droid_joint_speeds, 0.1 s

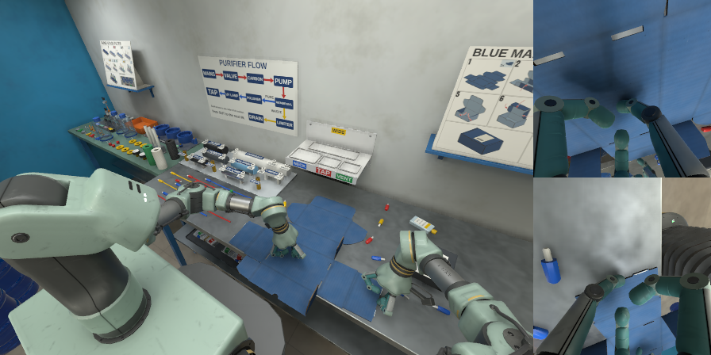R joints 75 45 -92 83 -116 97 51, 484 -278 21, -22 12 -97, -69 68 24, 12, tips 0 -3 149, 17 9 108, -17 10 108. L joints 66 25 -84 98 -140 86 63, 494 27 15, 12 -25 -96, 96 27 5, 10, tips 0 -1 143, 16 -10 108, -16 -10 108. Torso joints 394. Base. Camera 22 -253 784, 63 50 -59, 57 -82 -8

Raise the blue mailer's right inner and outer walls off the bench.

[0.11, 0.06, 0.12, 0.12, 0.15, 0.09, 0.00, 0.93, 0.000, 0.000, 0.000, 0.000, 0.000, 0.000, 0.000, 0.000, 0.000, 0.00, 0.00, 0.00, 0.00, 0.00, 0.00, 0.00, 0.82, 0.000, 0.000, 0.000, 0.000, 0.000, 0.000, 0.000, 0.000, 0.000, 0.000, 0.000, 0.000, 0.00]
